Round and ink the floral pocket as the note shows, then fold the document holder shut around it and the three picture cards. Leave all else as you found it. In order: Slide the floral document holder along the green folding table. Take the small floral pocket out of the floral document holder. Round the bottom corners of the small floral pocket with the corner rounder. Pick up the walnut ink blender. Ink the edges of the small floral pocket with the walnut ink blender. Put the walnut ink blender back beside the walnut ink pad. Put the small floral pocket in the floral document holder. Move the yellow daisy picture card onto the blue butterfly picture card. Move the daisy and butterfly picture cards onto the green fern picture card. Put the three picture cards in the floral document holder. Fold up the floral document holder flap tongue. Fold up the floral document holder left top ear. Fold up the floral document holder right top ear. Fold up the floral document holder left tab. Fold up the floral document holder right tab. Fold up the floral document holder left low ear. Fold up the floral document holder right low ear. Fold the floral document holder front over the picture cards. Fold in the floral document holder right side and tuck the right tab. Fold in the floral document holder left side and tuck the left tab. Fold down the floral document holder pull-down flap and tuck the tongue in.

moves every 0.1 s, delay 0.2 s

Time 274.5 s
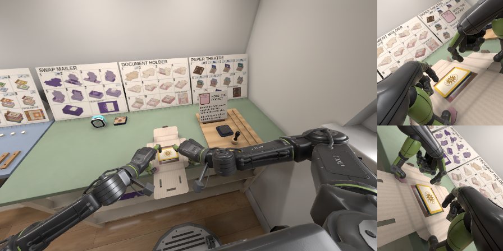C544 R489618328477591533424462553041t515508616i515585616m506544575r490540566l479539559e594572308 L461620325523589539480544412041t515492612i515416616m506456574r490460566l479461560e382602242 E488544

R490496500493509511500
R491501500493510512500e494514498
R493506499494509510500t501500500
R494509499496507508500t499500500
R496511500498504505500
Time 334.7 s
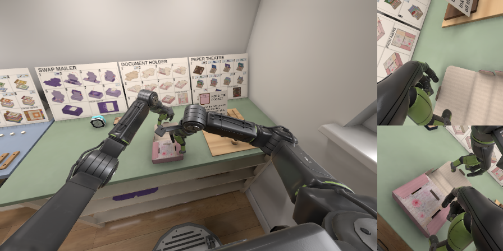C544 R484610328497600491452507588039t515510615i515585616m506544574r490540566l479539559e571582315 L465618380483598496448488415040t515491615i515416616m506456574r490460566l479461560e430584295 E488544

R502510486506501500500
L499499499
hold
hold
hold
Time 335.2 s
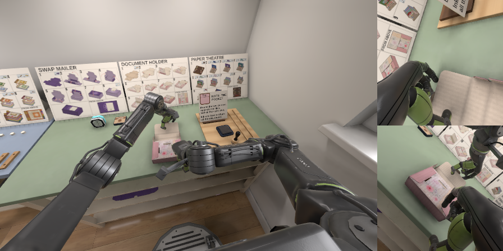C544 R486614319496600508455491589039t515510615i515585616m506544574r490540566l479539559e572586313 L467620380482598497448488415040t515491615i515416616m506456574r490460566l479461560e430584295 E488544

hold
R499499498 L499499498
R498499498
hold
L499499499
hold
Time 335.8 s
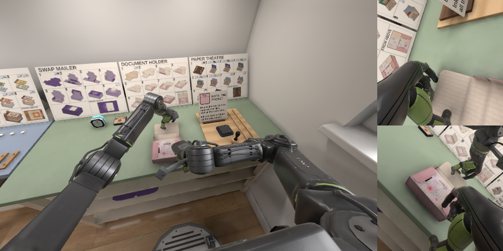C544 R486614319496600508455491589039t515510615i515585616m506544574r490540566l479539559e571586313 L467620380482598497448488415040t515491615i515416616m506456574r490460566l479461560e430584295 E488544

hold
R500501499
R500504499
R500506499
R500506499
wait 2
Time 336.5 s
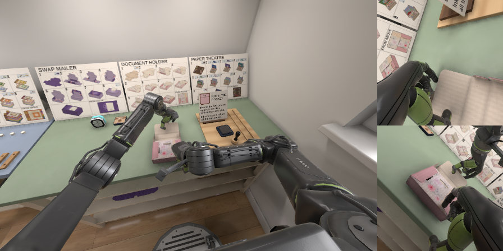C544 R486616319496600508454491589039t515510615i515585616m506544574r490540566l479539559e572587313 L467620380482598497448488415040t515491615i515416616m506456574r490460566l479461560e430584295 E488544

hold
R499500499i500500501
R499501499
hold
R500501499
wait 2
L501498492
Ri499501500 L503497485500500499500
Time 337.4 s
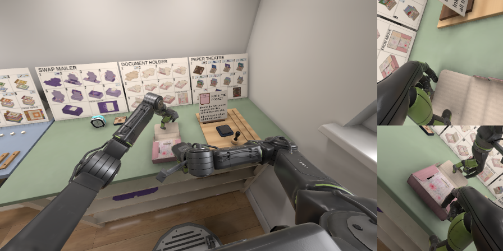C544 R486617319496600508454491589039t515510615i515584616m506544574r490540566l479539559e572588312 L467620380482598497448488415040t515491615i515416616m506456574r490460566l479461560e430584295 E488544

L503494484499500499500
Ri499502500 L502489487498500499500
Ri500502501 L501485491497500500500
L501483493496500500500i501500500
L503480492494500502500
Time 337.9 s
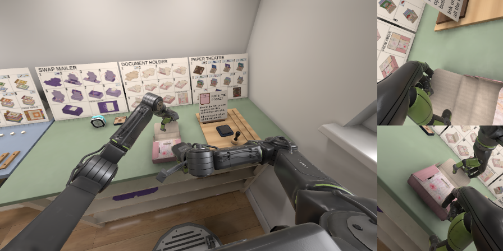C544 R486617319496600508454491589039t515510615i515584616m506544574r490540566l479539559e572588312 L468616373483598495448486416040t515491615i514415616m506456574r490460566l479461560e427586294 E488544

L503478490491501504500
L503478489489502504500e508474512
L503479490489502504500i500501500e506471511
L501487493493501503500e504480508
Ri500504500 L500495497
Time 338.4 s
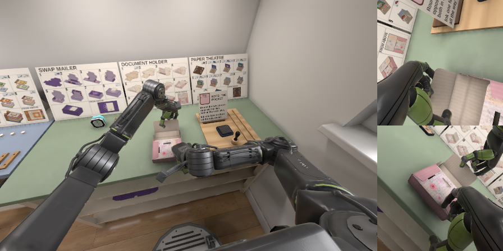C544 R485617319495600508454491588038t515510615i515583617m506544574r490540566l479539559e572588312 L469606368477595479448470420040t515491615i515415616m506456574r490460566l479461560e430576299 E488544

hold
Li500502500
hold
Li501502500
hold
hold
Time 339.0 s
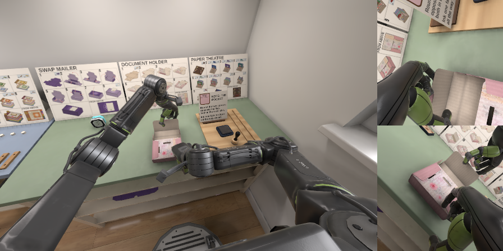C544 R486617319496600508454491589039t515510615i515584616m506544574r490540566l479539559e572588312 L469604368476594477448468421040t515491615i515415616m506456574r490460566l479461560e431574299 E488544

Ri499504501
hold
L499500499
L498506504502499500500
Ri500503501 L498513509504499499500i500502500
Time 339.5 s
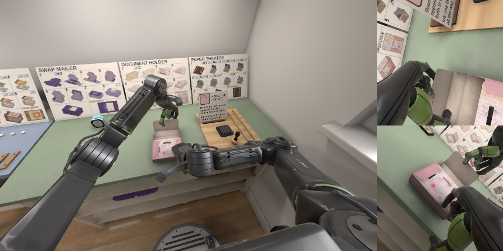C544 R486617319495600508454491589039t515510615i515585616m506544574r490540566l479539559e572588312 L470605368476594477448468421040t515491615i516416616m506456574r490460566l479461560e431574299 E488544

L498516511505500499500
L497515510505500499500i499501500
L498514511505500498500
Ri500501500 L499512513505501498500e500500500
Ri501500500 L502509514503504497500i500499500e503492503
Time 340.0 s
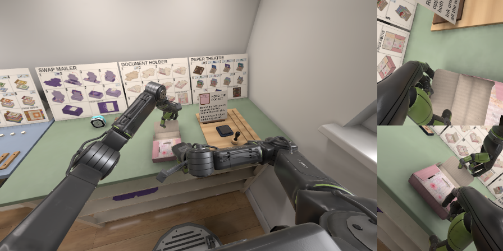C544 R486617319495600508455491589040t515510615i515586617m506544574r490540566l479539559e572588312 L469613374478596484448475418039t515491615i515417616m506456574r490460566l479461560e431577298 E488544

L505505513501508497500e507485505
Ri500499500 L513502509500511497500e513483506
Ri500499500 L518499504500513498500e516483507
Ri500498500 L520497496499514499500e514487505
L517497487497515499500e505493501
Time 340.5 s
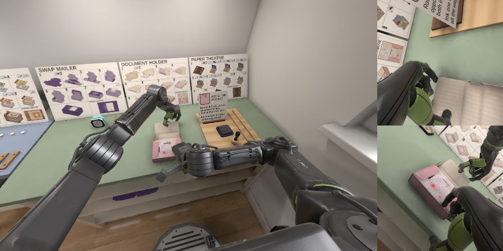C544 R486617319496600508455491589040t515510615i515586616m506544574r490540566l479539559e572588312 L474616380480597489435479427040t515491615i515416616m506456574r490460566l479461560e436570301 E488544

L510500477496515499500e489500499
Ri500497500 L503502470496515499500e478505498
L500503467496515499500e476508496
L500503470496514500500
Ri501497500 L500502481497509500500
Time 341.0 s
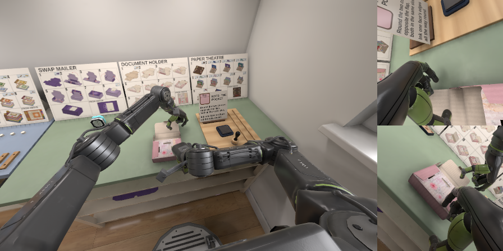C544 R486617319496600508455491589040t515510615i514586616m506544574r490540566l479539559e572588312 L479617368478597489417476449040t515491615i515416616m506456574r490460566l479461560e430571300 E488544

Ri501496501
hold
Ri501497501
L498498499
L493498499
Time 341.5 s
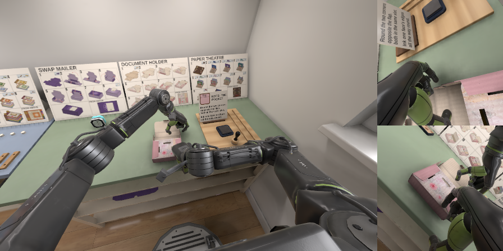C544 R486617319495600508455491589039t515510615i515584617m506544574r490540566l479539559e572588312 L479617364477597488414474457040t515491615i515416616m506456574r490460566l479461560e428572299 E488544

L488499500500499500500
Ri500498500 L487499499
L489498498
L490499497
L491500497
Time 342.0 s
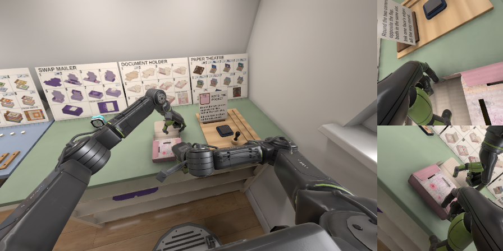C544 R486617319495600508455491589039t515510615i515584616m506544574r490540566l479539559e572588312 L474617364477597488414474456040t515491615i515416616m506456574r490460566l479461560e424572299 E488544

Ri500499500 L491502498
L492504498
L495505498
L497505499
L499504499
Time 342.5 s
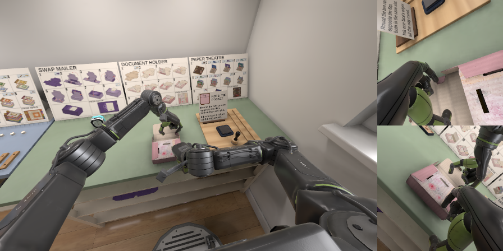C544 R486617319496600508455491589039t515510615i515584616m506544574r490540566l479539559e572588312 L470619363477597488414474456040t515491615i515416616m506456574r490460566l479461560e421574297 E488544

L499504499
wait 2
Ri500499500
L499503498
L499505498i500499501
Ri500499501 L499505498500500501500
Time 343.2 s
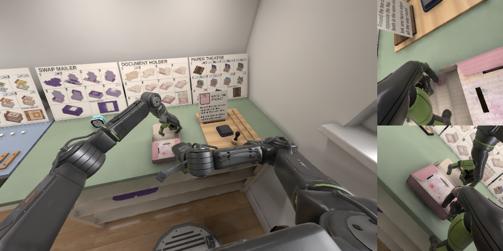C544 R486617319496600508455491589039t515510615i515584616m506544574r490540566l479539559e572588312 L470620363478597488414475456039t515491615i515417616m506456574r490460566l479461560e421575297 E488544

Li500498501
Ri500499501 Li500497501
hold
Li500496501
hold
Li501495502
hold
Li501495502
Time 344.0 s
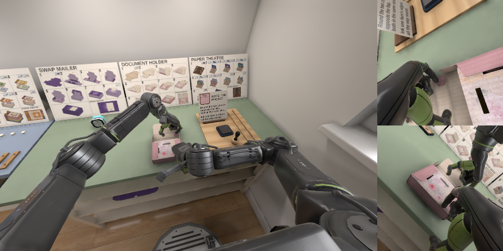C544 R486617319495600508455491589039t515510615i515584617m506544574r490540566l479539559e572588313 L470621364478597489414475456039t515491615i515417616m506456574r490460566l479461560e421575297 E488544

Li500494502
L499505498
Ri500500499
hold
Li500493502
hold
Ri500499501
Li499492501
hold
L499504498t500502503i499489504
L499498498
Ri501499501 L499489499499499501500t500500499i499491501
L500478503501495501500i499492499
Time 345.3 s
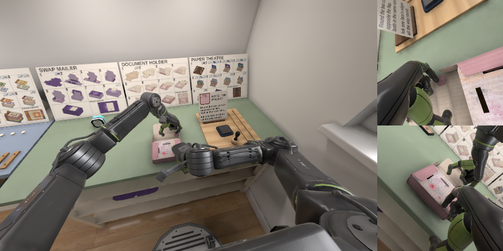C544 R486617319496600508455491589039t515510615i515584616m506544574r490540566l479539559e572588313 L470619364478597489414475456042t515492618i515414619m506456574r490460566l479461560e421575298 E488544

L500468509503489501500i500501498
L498472517504484501500i501507498
L496482523505481501500
L494491527506480501500i500505499
Ri500501500 L494497527506480501500
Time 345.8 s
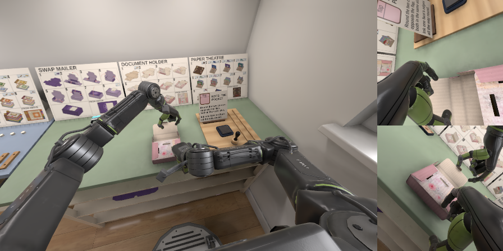C544 R486617319496600508455491589039t515510615i515584617m506544574r490540566l479539559e572588312 L469608371479597489426477437041t515491615i515414617m506456574r490460566l479461560e422568299 E488544

L494507524507482501500
L495516518507486500500e504504500
L496523508507491499500
L498524499506495499500
Ri499500500 L500515496
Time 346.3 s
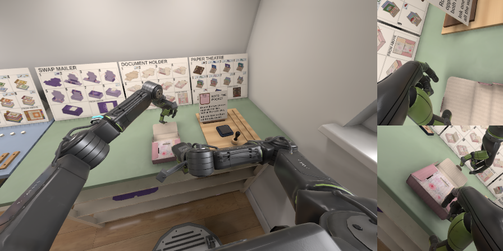C544 R486617319496600508455491589039t515510615i515584616m506544574r490540566l479539559e572588312 L467613382481598494447485416040t515491615i515415617m506456574r490460566l479461560e425569300 E488544

L500504498
L500499499
Ri500500501
L500499498500499500500
L498499492500498499500
L497499485500497499500
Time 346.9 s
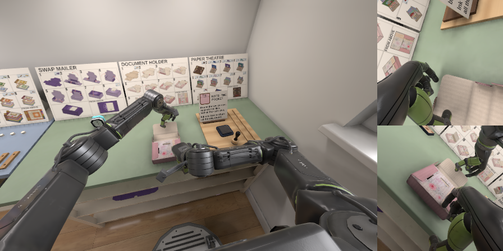C544 R486617319496600508454491589039t515510615i515584616m506544574r490540566l479539559e572588312 L467618381482598497449488415040t515491615i515415617m506456574r490460566l479461560e423572299 E488544

L497497483499497499500
L498493485498497499500
L500487489497498500500
L501483492495500501500
L503479491492501502500
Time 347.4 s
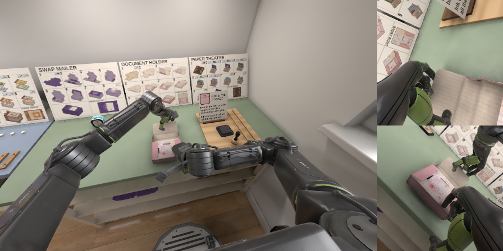C544 R486617319496600508455491589039t515510615i515584616m506544574r490540566l479539559e572588312 L466615374483598493454486413040t515491615i515415617m506456574r490460566l479461560e417573296 E488544

L503477489489502504500
L504477487488503504500
Ri500502500 L504479485489505504500
L503481482491508503500i501501499
L503484481494510502500
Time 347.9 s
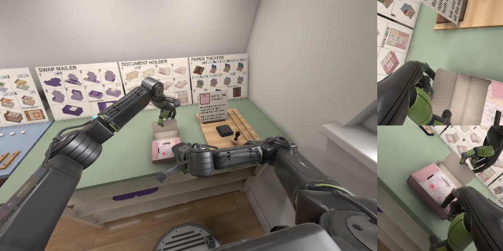C544 R486617319495600508454491589038t515510615i515583616m506544574r490540566l479539559e572588312 L467604368477594477451468419041t515491615i515415617m506456574r490460566l479461560e422565300 E488544

Ri499504501 L501490486497507501500
L499496494499503500500
Li500501500
Ri500504501
hold
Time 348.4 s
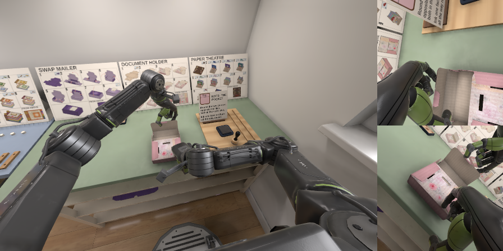C544 R486617319496600508454491588039t515510615i515583616m506544574r490540566l479539559e572588313 L468600362473593474444463426041t515491615i515415616m506456574r490460566l479461560e422563300 E488544

Ri500505501
L501499492501503498500i500502501
L502500478504509494500e474511490
Ri499505501 L501503469507513489500
L499509466510514486500
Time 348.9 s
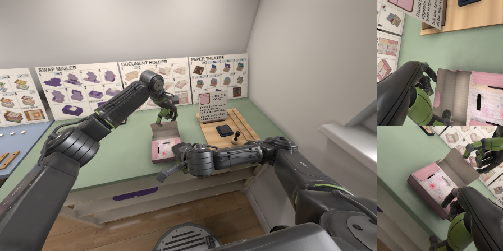C544 R485617319495600508454491588039t515510615i515584616m506544574r490540566l479539559e572588312 L469600359475594478438467429040t515491615i515416617m506456574r490460566l479461560e417565298 E488544

L498516470511513483500
Ri500502500 L497521475512511481500
Ri500501500 L498518483510507485500
L499509492505503492500i500499500
hold
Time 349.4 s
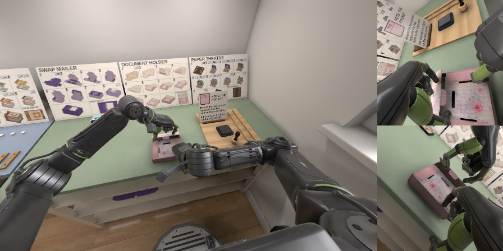C544 R486617319496600508455491589040t515510615i514586616m506544574r490540566l479539559e572588313 L469609346500600501419501441040t515491615i515417617m506456574r490460566l479461560e397583283 E488544

Ri501500500
L500500500
Ri501499500
hold
L500500500i501499499
Ri500498501
hold
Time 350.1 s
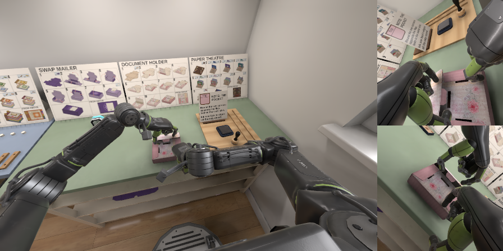C544 R486617319496600508455491589040t515510615i515586616m506544574r490540566l479539559e572588312 L469610346503600502419503442040t515491615i515416617m506456574r490460566l479461560e397584281 E488544

hold
Ri501498501 L499501502500501500500
L498504505500502500500i499500501
L498505506
Ri500497500 L499504504500501500500
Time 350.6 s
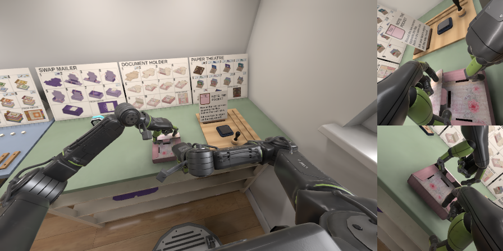C544 R486617319496600508455491589040t515510615i515585617m506544574r490540566l479539559e572588313 L469610347503600502418503442041t515491615i516415616m506456574r490460566l479461560e397584282 E488544

Ri500497500 L500504502
L500504501
Ri501497500 L500503500t499499500
hold
Li501501500
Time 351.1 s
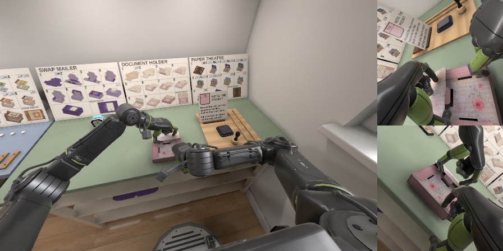C544 R486617319496600508455491589039t515510615i515585617m506544574r490540566l479539559e572588312 L469613349503600502418503443041t516491615i514415616m506456574r490460566l479461560e398585282 E488544

hold
Lt499499500
L500501499
L500504498
Ri500497500 L500505498
L500504498i501502501
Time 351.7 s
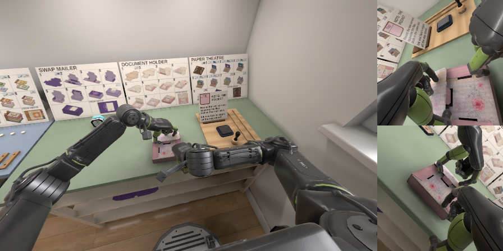C544 R486617319496600508455491589039t515510615i515585617m506544574r490540566l479539559e572588312 L468614348503600502418504443040t516491615i515415616m506456574r490460566l479461560e398585281 E488544

L500502498
hold
Li500501500
Lt500501500
R500500498t500498503i500499503 L500499499t500502503i500499504
R500494498 L501494498t500503504i500498505
R501486499i501499504 L500488496500500500500t501503505i500495507
